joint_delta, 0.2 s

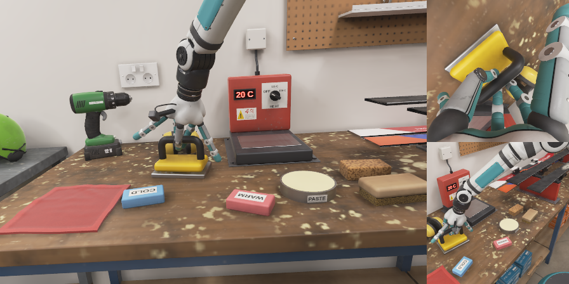R joints 7 70 61 0 24 46, 839 -97 81, 42 -5 -90, 54 -79 30, 4, tips 0 -10 147, 111 -36 131, 7 8 148, -6 7 152, -111 -36 131. Torso joints 875. Camera 260 342 288, 69 -67 -28, -71 -70 -6

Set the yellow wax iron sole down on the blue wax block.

R500497502500501500496t500519488i494501505m489487489r511486484l506501505
